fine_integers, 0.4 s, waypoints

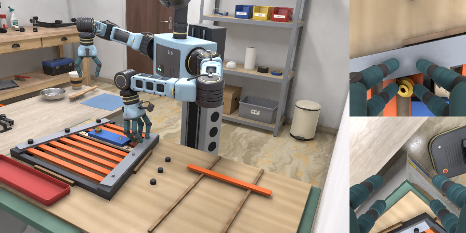R 400 -240 198, 0 0 -100, -94 34 0, 60, tips 19 -38 131, 19 38 131, -19 37 131, -19 -38 131. L 394 248 67, -11 24 -96, 91 42 0, 19, tips 18 18 131, 19 -18 131, -19 -20 131, -19 15 130. Base. Camera 903 1178 587, -54 -75 -38, -82 57 4
39997,-24044,19826,-18034,25692,2,5986,1877,-3823,13148,1857,3782,13093,-1857,3744,13138,-1857,-3768,13125,39384,24817,6692,-15658,-24500,-2134,1941,1817,1765,13065,1857,-1796,13076,-1857,-1983,13131,-1857,1459,12990,0,0,0

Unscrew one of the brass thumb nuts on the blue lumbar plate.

40003,-24040,19820,-18035,25694,-3,5982,1876,-3845,13149,1857,3763,13164,-1857,3779,13139,-1857,-3804,13126,40651,25415,6721,-15664,-24502,-2142,1947,1821,1787,13071,1857,-1829,13062,-1857,-1606,12959,-1857,1695,13039,2,10,4
